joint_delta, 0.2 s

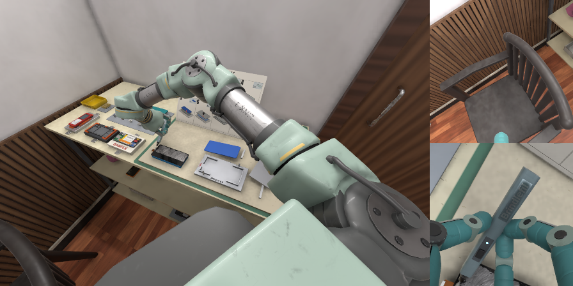R joints 100 6 -128 65 -124 86 5, 677 -156 93, 36 -43 -83, -82 -57 -5, 9, tips 0 -19 146, 6 7 143, -6 7 143. L joints 119 2 81 143 56 138 101, 353 490 335, 79 20 -58, 35 -92 16, 142, tips 0 82 147, 71 -41 147, -71 -41 147. Torso joints 382. Base. Head -33 47. Camera 93 -43 577, 57 -38 -73, -55 -83 0

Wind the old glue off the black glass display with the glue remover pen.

R500500500500500500500491t500514494i492492495m508492494 B500500500
